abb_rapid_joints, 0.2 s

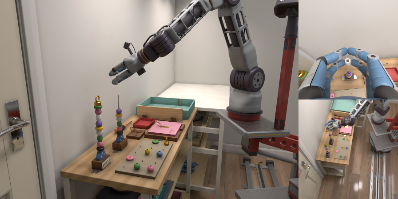R joints -25 22 106 -81 42 -157, 947 126 1099, 75 -38 -55, -46 -89 -1, 0, tips 18 -8 144, 18 6 143, -18 14 146, -18 -16 146. Torso joints 381. Base. Camera 899 1131 1243, -9 -97 -24, -100 10 -1
MoveAbsJ [-25.3,22.1,106.2,-80.7,42.2,-157.0], vmax, fine, tool0;
g_MoveTo 0.0;
Set_thumb [18.4,-7.9,143.8];
Set_index [18.4,5.6,142.7];
Set_middle [-18.4,14.1,146.3];
Set_ring [-18.4,-16.5,146.3];
Set_torso [380.7];
Set_base [0.0,0.0,0.0];

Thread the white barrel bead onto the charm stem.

MoveAbsJ [-25.5,22.4,106.6,-81.2,42.2,-156.1], vmax, fine, tool0;
g_MoveTo 3.1;
Set_thumb [18.4,-11.9,145.8];
Set_index [18.4,11.6,145.7];
Set_middle [-18.4,10.1,145.3];
Set_ring [-18.4,-12.5,145.3];
Set_base [0.1,0.1,0.0];
